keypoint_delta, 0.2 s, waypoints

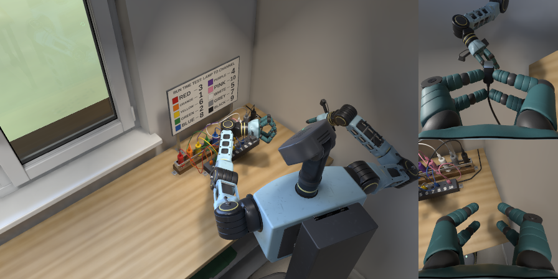R 459 1067 1176, -28 74 60, 91 0 42, 31, tips 19 -23 131, 19 24 131, -19 23 131, -19 -23 131. L 287 1048 1126, 100 -6 -5, 5 98 -18, 10, tips 19 13 108, 19 -13 108, -19 -8 109, -19 8 108. Base. Camera 1294, -1 70 71, 100 2 0

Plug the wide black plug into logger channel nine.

R500500500501500500501500500t500499500i500500500 L500500500500490502501510498t500497498i500504497m500506496r500494496 B500500516
